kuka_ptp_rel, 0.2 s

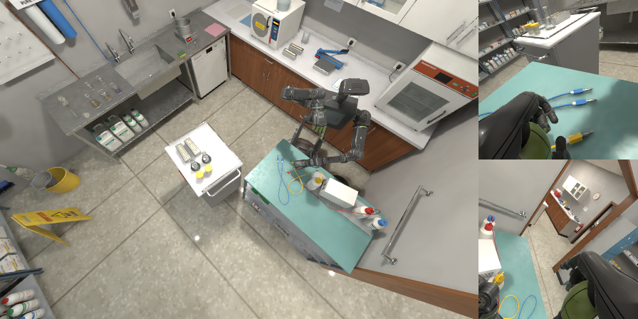R joints 137 37 -83 76 -75 82 -160, 485 -140 558, 22 13 -97, 84 47 25, 71, tips 15 -12 123, 15 104 124, 7 43 74, -10 40 66, -21 39 60. L joints 79 8 -88 70 97 -49 4, 494 -140 70, -29 -18 -94, -53 85 0, 12, tips 17 -28 107, 17 -66 108, 6 -44 74, -10 -40 66, -22 -39 60. Torso joints 431. Base. Camera 1235 -370 1513, -38 -14 -91, -37 93 1

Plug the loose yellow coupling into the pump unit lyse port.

R: PTP_REL {A1 -0.05, A2 0.08, A3 -0.02, A4 0.15, A5 -0.03, A6 -0.07, A7 0.06}
R: GRIP(71.2)
L: PTP_REL {A1 -1.00, A2 -0.59, A3 -1.19, A4 -1.54, A5 1.37, A6 1.14, A7 -2.47}
L: GRIP(12.0)
